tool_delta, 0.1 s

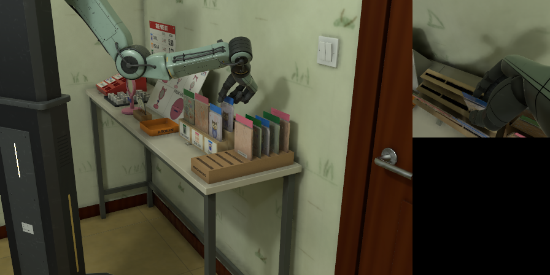R 77 422 1597, -50 79 37, 77 21 60, 22, tips 18 24 149, 29 67 149, 7 62 143, -13 49 80. Base. Camera 1472, 0 34 94, 100 1 0

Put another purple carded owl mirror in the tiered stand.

R505496494500501500502t500500500i500500500m500504503r500500500 B500500500
